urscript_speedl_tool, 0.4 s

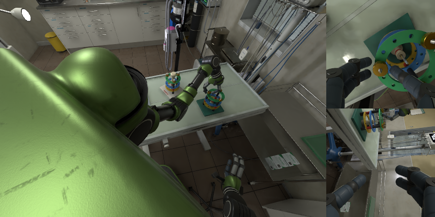R 340 615 103, 46 17 87, 8 -99 15, 49, tips 0 -34 145, 12 33 146, -12 33 146. L 336 642 567, -1 100 0, 93 1 -37, 31, tips 0 25 146, 12 -23 147, -12 -23 147. Base. Head 52 57. Camera 812, 0 84 55, 100 0 0

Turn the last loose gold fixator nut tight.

speedl(in_tool([0.000, 0.000, 0.000, 0.00, 0.00, 0.00]), a=5) # right
rq_move(155) # right
set_thumb([0.000, 0.000, 0.000]) # right
set_index([0.000, 0.000, 0.000]) # right
set_middle([0.000, 0.000, 0.000]) # right
speedl(in_tool([-0.001, 0.000, 0.000, 0.00, -0.01, -1.62]), a=5) # left
rq_move(220) # left
set_thumb([0.000, -0.018, 0.000]) # left
set_index([0.000, 0.028, 0.001]) # left
set_middle([0.000, 0.029, 0.001]) # left
set_base([0.000, 0.000, 0.000])
set_head([0.00, 0.00])
